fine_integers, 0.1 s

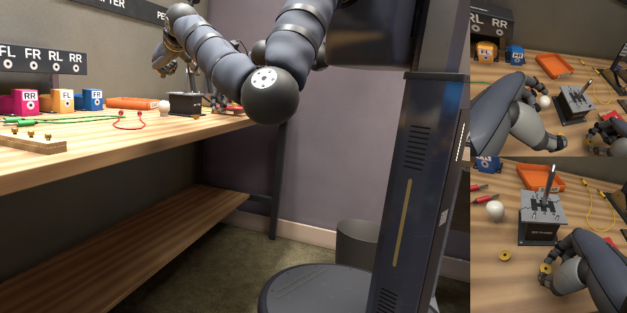R 462 152 784, 1 35 -94, 100 -4 0, 6, tips 15 32 124, 15 61 125, 6 45 62, -10 43 56, -22 42 51. L 444 304 892, 33 -75 -58, -91 -41 0, 53, tips 15 0 124, 15 -93 125, 6 -43 74, -10 -40 66, -21 -39 59. Base. Camera -369 846 882, 71 -67 -22, -67 -74 7
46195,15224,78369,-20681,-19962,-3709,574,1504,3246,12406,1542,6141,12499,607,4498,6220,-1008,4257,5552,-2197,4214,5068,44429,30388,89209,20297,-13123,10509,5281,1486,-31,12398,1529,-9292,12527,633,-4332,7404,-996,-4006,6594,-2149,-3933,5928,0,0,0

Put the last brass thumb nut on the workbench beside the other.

46110,15275,77455,-20665,-19974,-3699,0,1714,4737,11943,1740,4756,12010,596,4502,6214,-1020,4281,5519,-2131,4130,5138,44375,30393,89240,20289,-13116,10507,5238,1486,-75,12385,1534,-9313,12525,631,-4324,7405,-997,-4007,6606,-2124,-3954,5938,3,0,-2
